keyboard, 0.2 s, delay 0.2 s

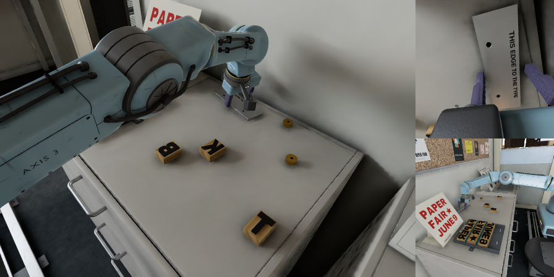R 73 416 621, -11 97 22, 84 -3 54, 65. Base. Camera 434, 2 67 74, 100 -2 0

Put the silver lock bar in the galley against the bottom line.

-
